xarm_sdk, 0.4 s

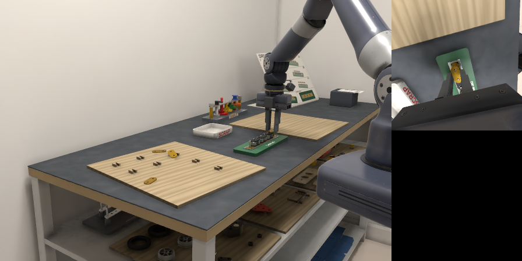R 561 -104 48, 0 1 -100, -94 -33 0, 19. Base. Camera -371 875 381, 79 -56 -25, -57 -82 1
arm.set_servo_cartesian([560.6, -104.2, 48.1, -179.9, 0.4, -70.7])
arm.set_gripper_position(149)
base.move(0.0, 0.0, 0.0)

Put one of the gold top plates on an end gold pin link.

arm.set_servo_cartesian([560.4, -107.0, 48.4, -179.9, 0.4, -70.7])
arm.set_gripper_position(3)
base.move(-0.1, 0.1, 0.0)
